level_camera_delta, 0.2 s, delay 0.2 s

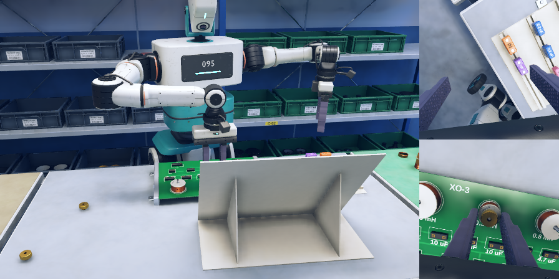R 13 536 958, 0 100 0, -98 0 -19, 36. L 424 465 1245, 0 100 1, -24 1 -97, 128. Base. Camera 1423, 0 40 92, 100 0 0

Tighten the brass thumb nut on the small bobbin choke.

R500500500500400500500 L500500500 B500500500
